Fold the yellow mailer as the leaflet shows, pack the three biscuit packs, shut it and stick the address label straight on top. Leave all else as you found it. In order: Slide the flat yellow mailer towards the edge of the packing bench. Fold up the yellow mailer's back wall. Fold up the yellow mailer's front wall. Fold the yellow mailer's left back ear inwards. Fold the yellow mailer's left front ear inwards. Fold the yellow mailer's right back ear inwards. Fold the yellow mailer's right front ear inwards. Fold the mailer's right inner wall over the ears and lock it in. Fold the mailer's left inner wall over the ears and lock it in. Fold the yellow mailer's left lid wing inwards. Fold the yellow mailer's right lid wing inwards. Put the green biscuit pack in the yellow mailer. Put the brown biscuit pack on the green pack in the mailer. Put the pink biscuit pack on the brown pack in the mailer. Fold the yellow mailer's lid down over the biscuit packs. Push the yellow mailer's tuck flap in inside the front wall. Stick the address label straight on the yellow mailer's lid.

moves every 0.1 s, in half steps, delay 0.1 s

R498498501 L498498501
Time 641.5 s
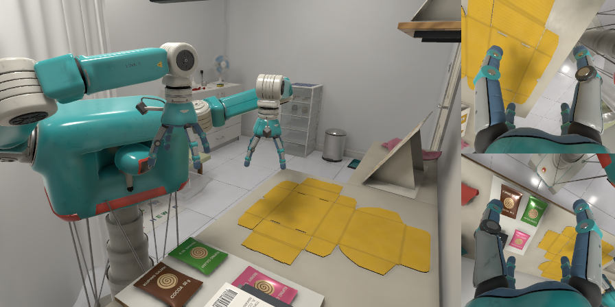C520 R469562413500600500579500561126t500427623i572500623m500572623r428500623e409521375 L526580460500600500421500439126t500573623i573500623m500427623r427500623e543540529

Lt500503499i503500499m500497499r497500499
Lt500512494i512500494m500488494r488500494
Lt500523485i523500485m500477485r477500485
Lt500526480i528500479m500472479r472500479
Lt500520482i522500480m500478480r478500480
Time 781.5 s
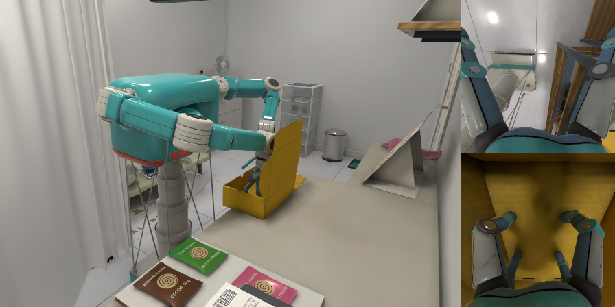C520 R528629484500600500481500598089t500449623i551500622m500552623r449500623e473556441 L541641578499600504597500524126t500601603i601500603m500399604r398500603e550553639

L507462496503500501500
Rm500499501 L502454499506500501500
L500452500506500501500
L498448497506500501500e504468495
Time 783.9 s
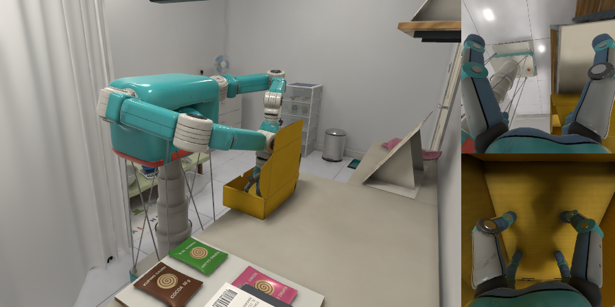C520 R529628484500600500481500598089t500449623i551500623m500551623r449500623e473556441 L542607557495600495599506509126t500590612i589500613m500411613r409500613e555540629

L518504481482504517500t500493505i487500508m500512508r485500485
Rr496500500 L513502480482500517500t500488508i486500507m500511507
L515500478481500515500i487500505m500511505
L513500477481500515500t500489505i488500502m500513502
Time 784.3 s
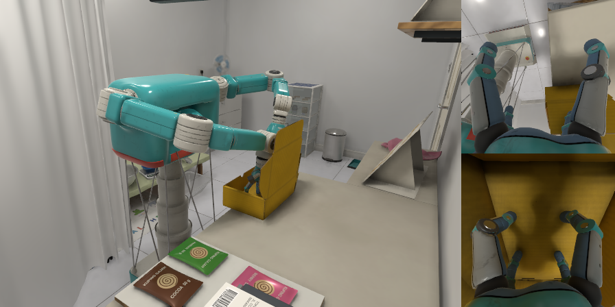C520 R529628484500600500481500598089t500449623i551500623m500551623r449500623e473556441 L546608552483597483598518503126t500582618i577500621m500423621r409500613e554541632

L512500475481500515500t500491503i488500501m500512501
L511498473481500515500t500493502i488500500m500511500
Rr498500500 L511498473481500515500t500495501i489500500m500511500
L511498473481502515500t500497500i490500500m500511500
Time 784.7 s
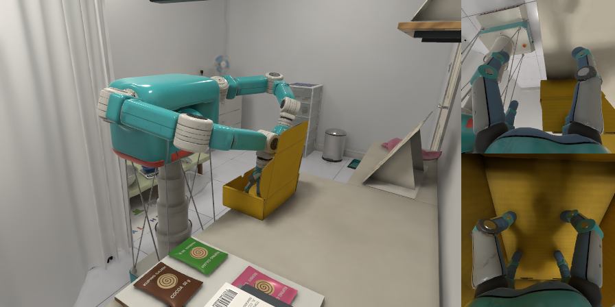C520 R529628484500600500482500598087t500449623i552500623m500550623r447500623e473556441 L549609548472591471596529500118t500569623i561500623m500438624r409500613e553545633

Ri501500500m500502501r499500500 L511498473481502515500t500496500i496500500m500504500
L510496475481502515500t500491500i496500500m500504500
Rm500504501r500500501 L510496475482502517500t500491500
Ri499500500r501500500 L510496475482500517500t500492500
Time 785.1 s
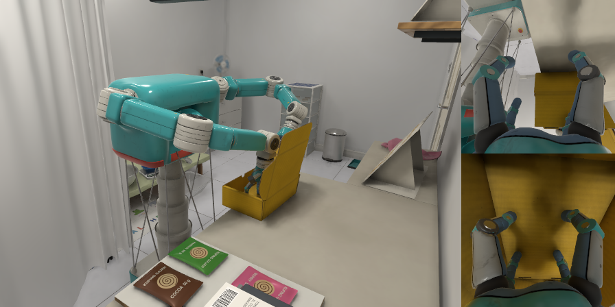C520 R529628484500600500482500598085t500449623i554500623m500548623r447500623e473556441 L552610543462583460592540496104t500563624i553500623m500446624r408500612e554549633

Rm500507500 L510498475481500515500t500494500
Ri498500500m500508500r502500500 L507498474481496515500t500495500
Ri497500500m500509500 L504498473481492515500
Ri496500501r502500501 L503498476481490515500t500506500i496500500m500503500r495500495
